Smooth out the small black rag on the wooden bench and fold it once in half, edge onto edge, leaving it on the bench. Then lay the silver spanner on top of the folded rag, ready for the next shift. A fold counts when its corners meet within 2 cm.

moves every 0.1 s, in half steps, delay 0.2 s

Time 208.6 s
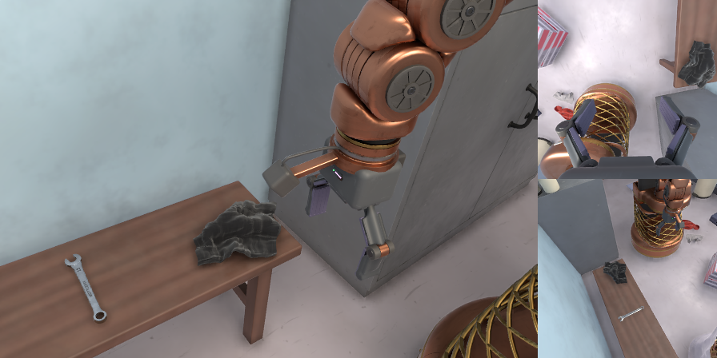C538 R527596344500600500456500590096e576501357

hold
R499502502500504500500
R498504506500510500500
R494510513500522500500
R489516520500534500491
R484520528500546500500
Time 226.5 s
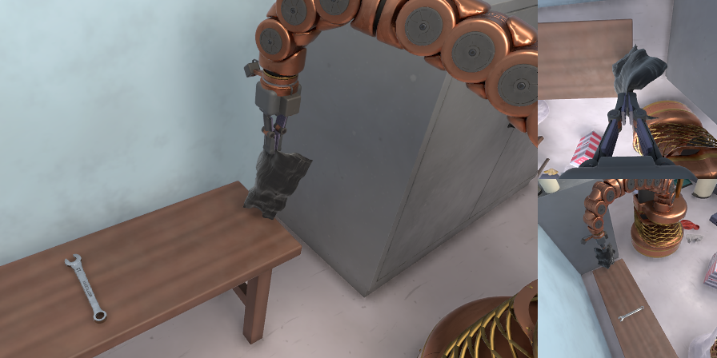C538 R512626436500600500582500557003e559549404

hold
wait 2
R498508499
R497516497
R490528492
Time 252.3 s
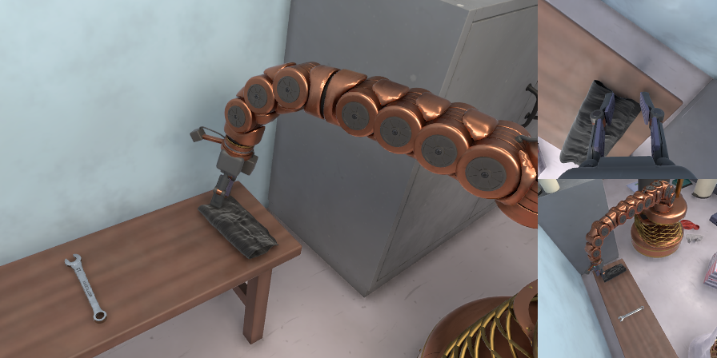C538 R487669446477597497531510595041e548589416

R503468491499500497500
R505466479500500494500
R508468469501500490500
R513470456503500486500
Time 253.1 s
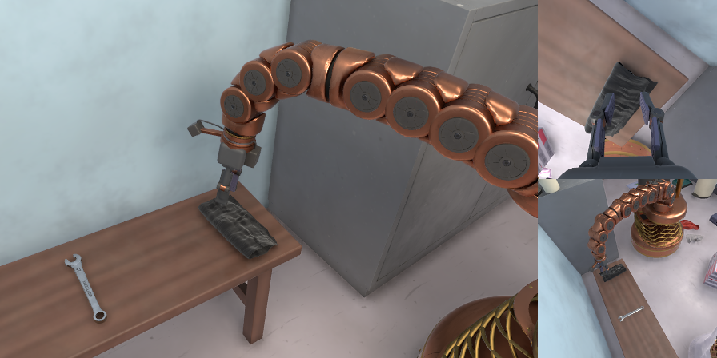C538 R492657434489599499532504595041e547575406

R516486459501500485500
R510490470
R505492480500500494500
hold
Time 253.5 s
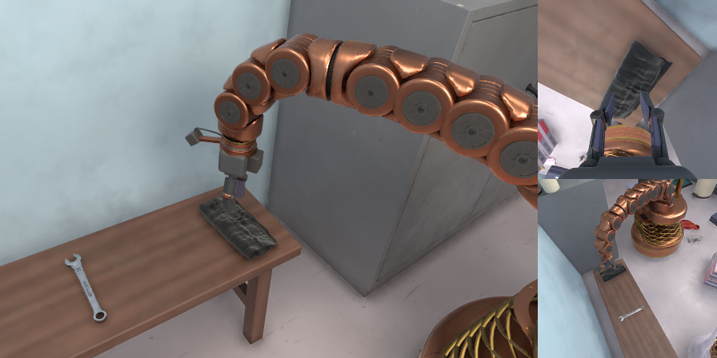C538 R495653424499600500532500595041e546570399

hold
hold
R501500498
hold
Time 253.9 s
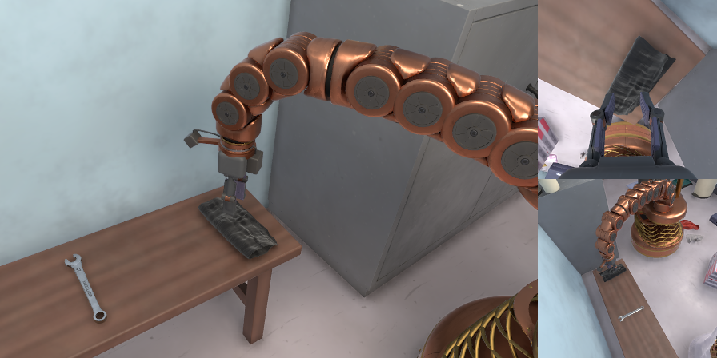C538 R495653424500600500532500595041e545570399

hold
R495500496501492503500
R488498492503484503500
R477496486506472506500
R467494480511460510500
R458494475515448511500
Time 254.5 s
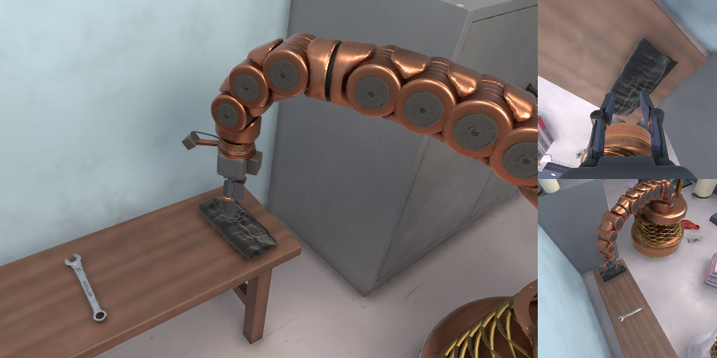C538 R493653422498600502524499597041e544569397

R453494471520442511496
R449496470521440512500
R452496469522440510500
R452494469525440508500
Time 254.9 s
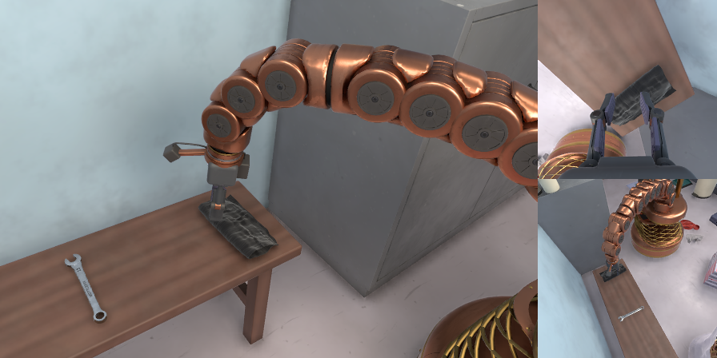C538 R484651417488599511486487598038e543567388

R450494468527440507500
R449494470530440506500
R450494468530442504500e495514465
R450496468531444502500
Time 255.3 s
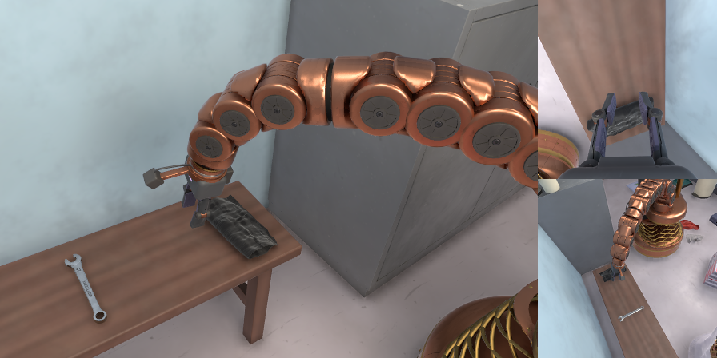C538 R473650410476595521447469579037e541567380

R452502469534444501500
R450508468536444500500
R449514470537446498497
R449518470539448496500
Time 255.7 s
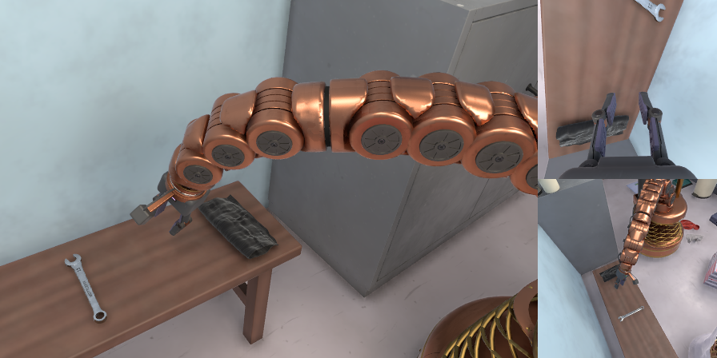C538 R462650403464588531421454541037e539573372

R451520471540448495500
R452524469542450493500
R452524469545452492500
R450520468545454492500
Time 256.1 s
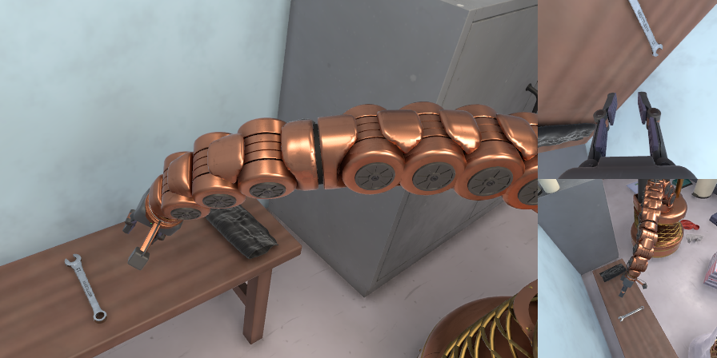C538 R452653396454580539412453494034e536584366

R450524468546456490500
R450524468548456489500
R449520470550458490500
R456520474546464488500
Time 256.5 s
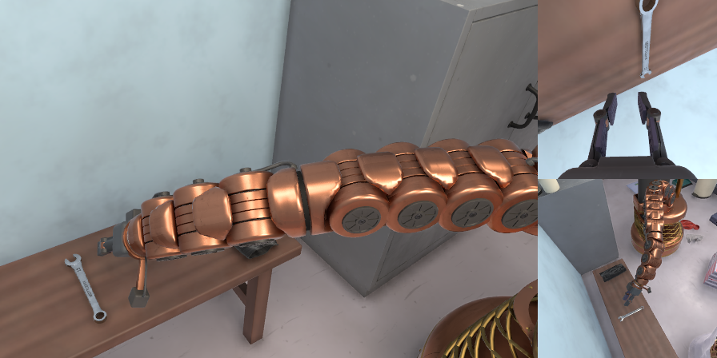C538 R441658389445569547419469451034e532597359

R461516478539472490500
R472512482530480493500
R484508490520488496500
R492506497
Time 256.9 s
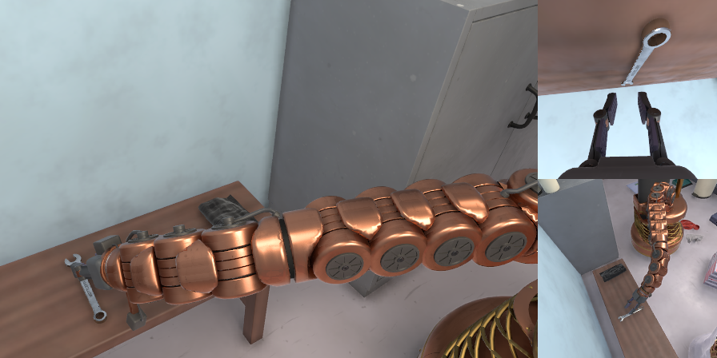C538 R432662384438559552433495426034e528609352

hold
hold
hold
hold
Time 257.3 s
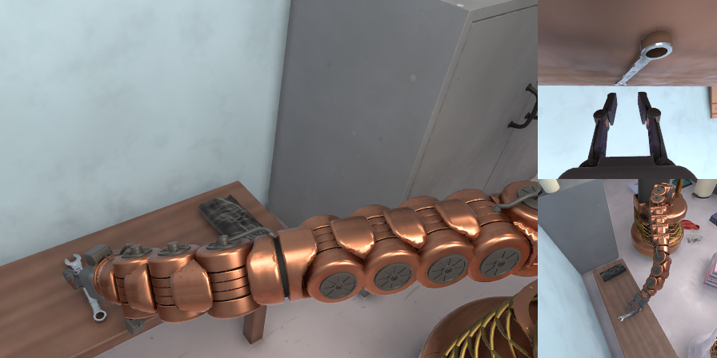C538 R431663383437556554435500424034e528611351

R500504500
R498512499
R499520497500498500500
R501522498
R500522500e498510495
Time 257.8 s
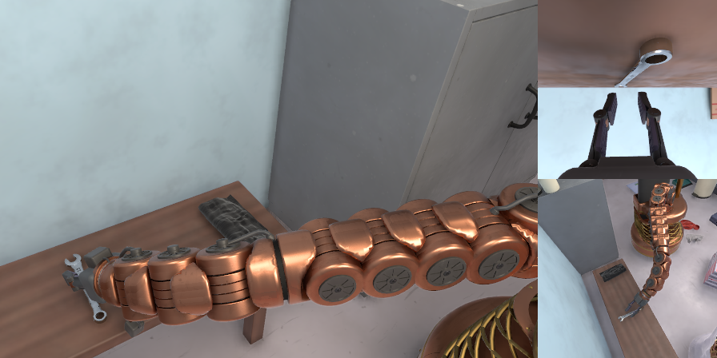C538 R430666383437556553436500424034e528613351

R499520502e492506491
R500514500
R504512501
hold
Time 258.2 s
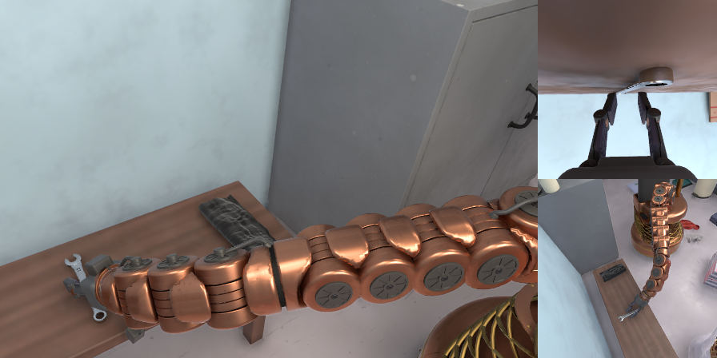C538 R430670383437556553436500423034e527615350

hold
R500500500500500500490
hold
hold
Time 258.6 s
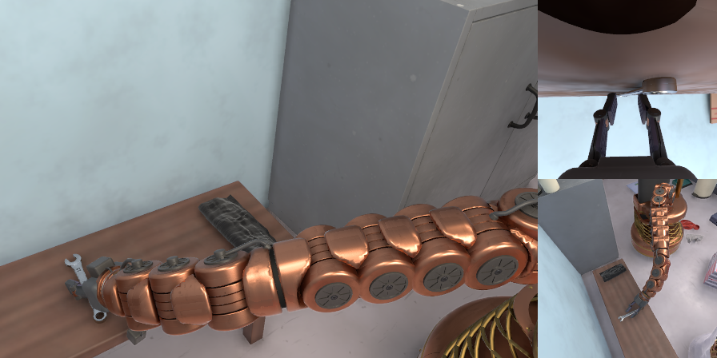C538 R430670383436556553436500423034e527615350

hold
R500500500500500500492
R500498500
hold
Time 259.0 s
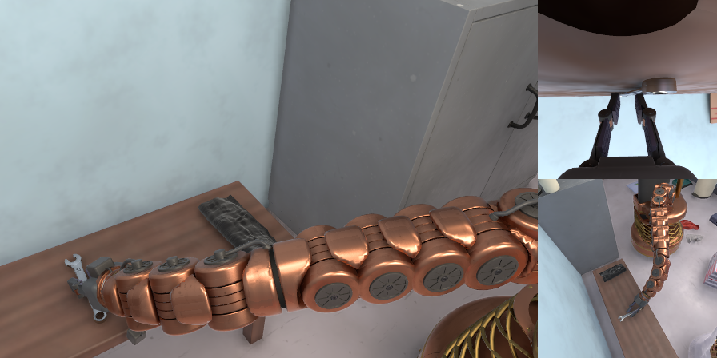C538 R430670383436556553436500423021e527615350

hold
R500500500500500500493
hold
hold
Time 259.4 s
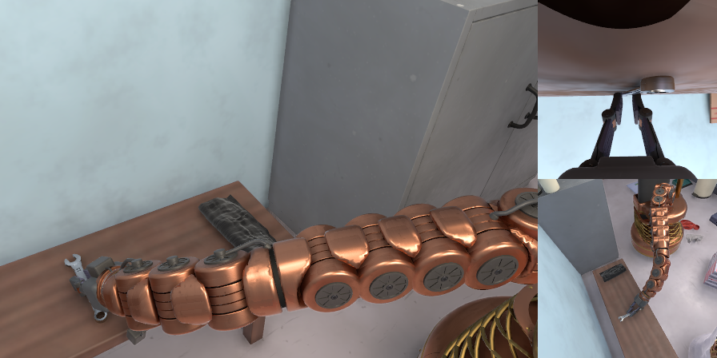C538 R430670383436556553436500423015e527615350

R500500500500500500504
hold
R500502500500500500490
hold
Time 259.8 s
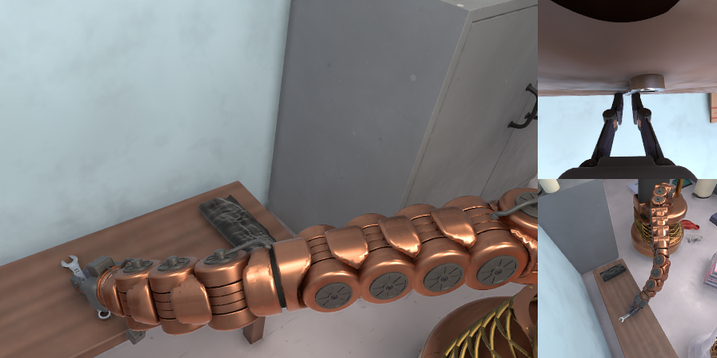C538 R430670383436556553436500423013e527615350

hold
hold
hold
hold
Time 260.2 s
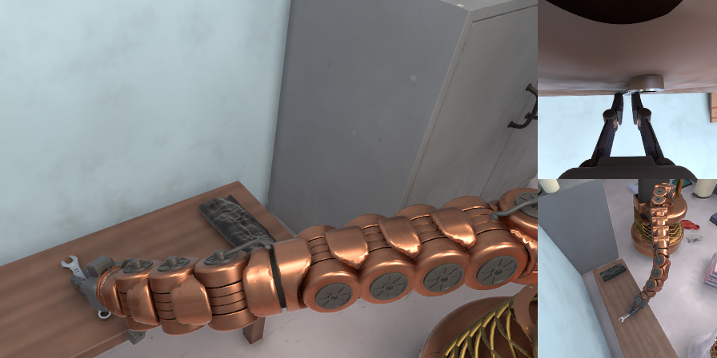C538 R430670383436556553435500424013e527615350

R500498500
R500492500
R500482500
R500470500
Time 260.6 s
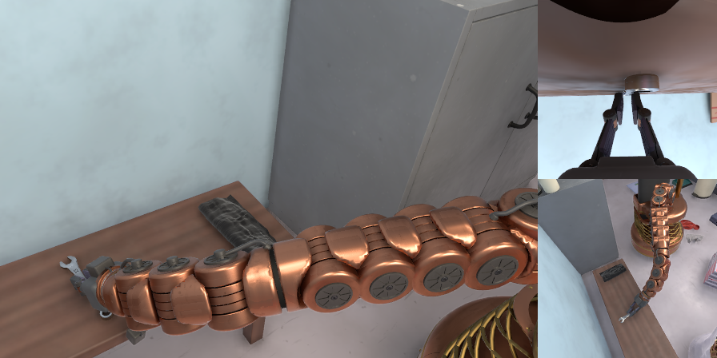C538 R430669383436556553436500423013e527614350

R500462500
R500460500
R500464500
R501474498
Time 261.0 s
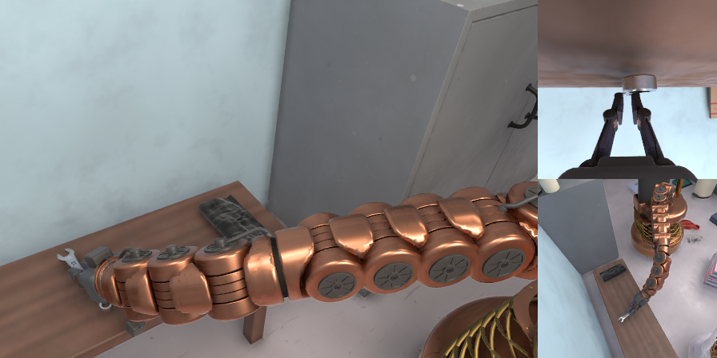C538 R430662383436556553436500423013e527608350

R501486498
R500496500
hold
hold
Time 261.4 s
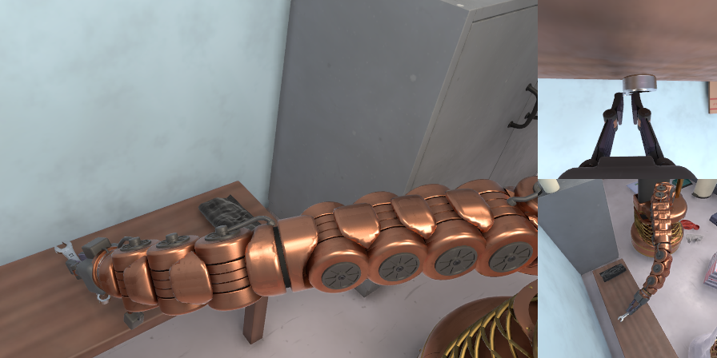C538 R430658383436556553436500423013e528604349

hold
R509500505
R520500511
R535498520501502498500
R550494532
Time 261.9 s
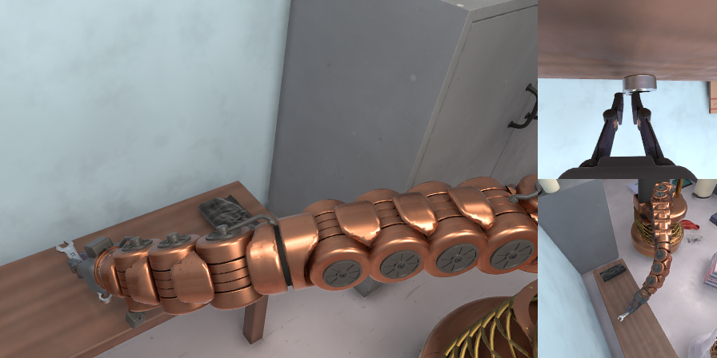C538 R433659384436556553436500423013e529602350

R568496542498502499500
R579498548498504499500
R583496549499504497500
R584496552499504497500
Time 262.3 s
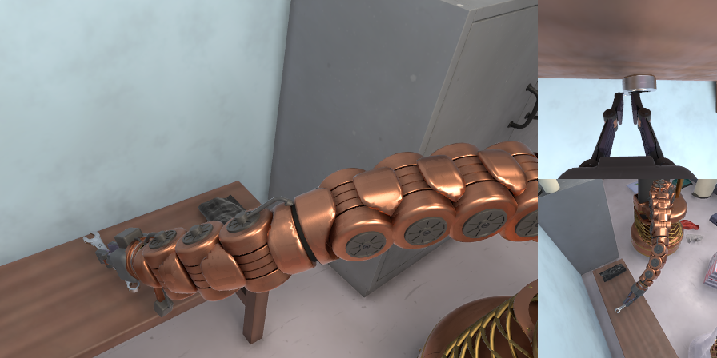C538 R446658391437555554435499424013e536590354

R584498552499504497500
R584496552
R584496550500504500500
R584496552500506500500
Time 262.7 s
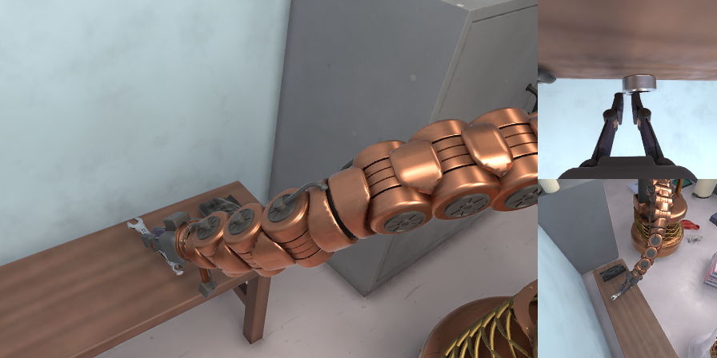C538 R464658402438555555433500425013e546583356

R580496551
R579498548499504497500e542494489
R564498541e529492491
R547498531500504500500e516494491
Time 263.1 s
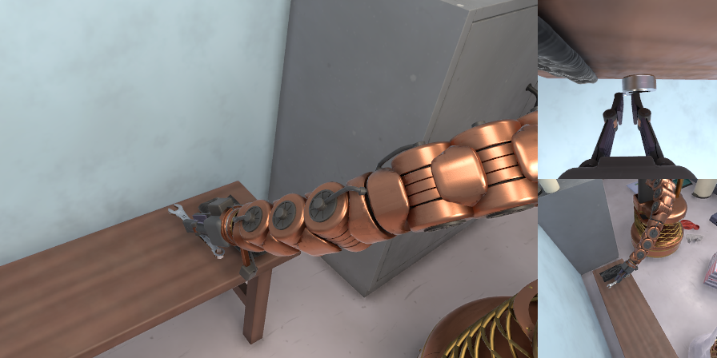C538 R481658413439556557432500427013e557582353

R538500524e506494494
R537504521e506498496
R538514524e503502503
R536522525500502500500e496506511
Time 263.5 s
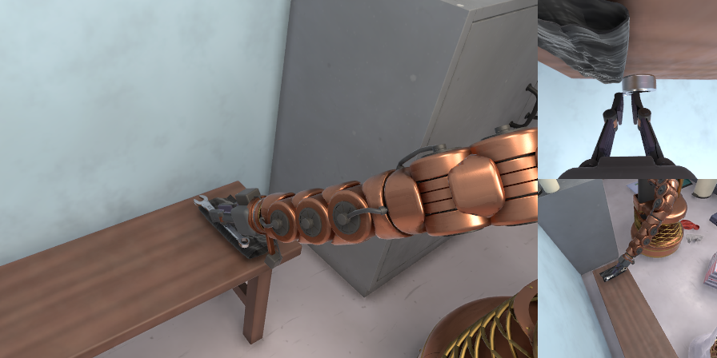C538 R491658419440555558431500428013e560582352

R523528518e487504519
R516532514e484506522
R509528511e483508526
R505522510500500500500e485502525
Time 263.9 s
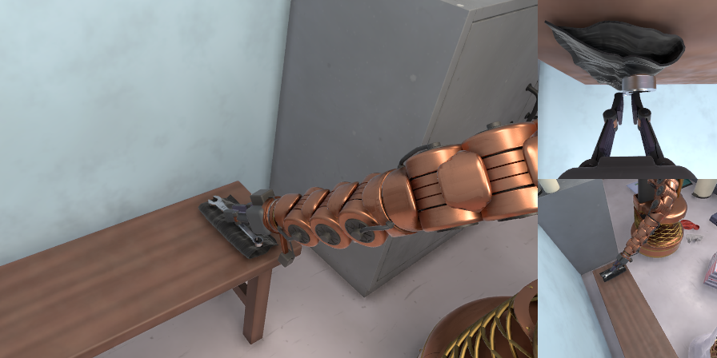C538 R497664424441556558430500429013e559583356

R503518510e491504520
R504516508e498510512
R502508505
R501504503
